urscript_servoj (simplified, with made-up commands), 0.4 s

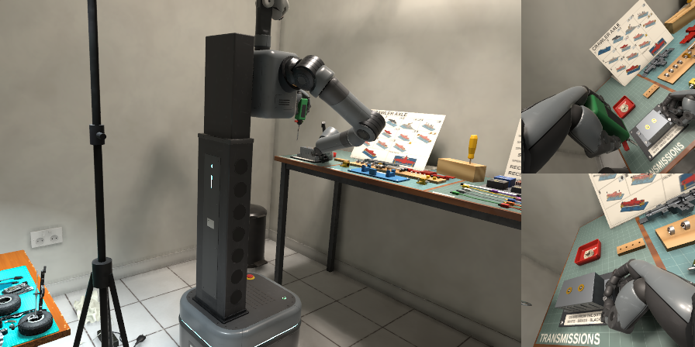R joints 35 45 -77 107 3 -30 143, 497 67 829, -3 87 -49, 91 -17 -37, 0, tips 16 34 108, 24 52 109, 6 44 68, -13 42 61. L joints 71 93 -64 123 -105 58 -134, 498 185 1040, 1 1 -100, -99 17 0, 36, tips 17 -18 123, 26 -70 124, 6 -70 125, -16 -87 121. Torso joints 660. Base. Camera -980 -1182 1135, 65 73 -21, 75 -66 5
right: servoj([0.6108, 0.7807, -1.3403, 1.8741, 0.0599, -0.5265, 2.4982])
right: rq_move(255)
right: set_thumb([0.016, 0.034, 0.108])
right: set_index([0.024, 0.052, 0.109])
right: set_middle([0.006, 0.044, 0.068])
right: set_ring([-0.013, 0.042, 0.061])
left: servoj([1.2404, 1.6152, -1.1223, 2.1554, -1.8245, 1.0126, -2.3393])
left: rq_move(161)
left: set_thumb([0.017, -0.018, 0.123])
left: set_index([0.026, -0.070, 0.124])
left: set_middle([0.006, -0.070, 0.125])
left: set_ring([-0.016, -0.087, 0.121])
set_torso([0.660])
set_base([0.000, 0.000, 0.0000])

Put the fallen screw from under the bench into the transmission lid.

right: servoj([0.6066, 0.7727, -1.3396, 1.8640, 0.0554, -0.5238, 2.4966])
right: set_thumb([0.017, 0.036, 0.107])
right: set_index([0.024, 0.049, 0.107])
left: servoj([1.2418, 1.6161, -1.1209, 2.1560, -1.8224, 1.0145, -2.3398])
left: rq_move(201)
left: set_thumb([0.022, -0.055, 0.111])
left: set_index([0.024, -0.046, 0.116])
left: set_middle([0.006, -0.055, 0.119])
set_base([0.000, 0.000, -0.0001])
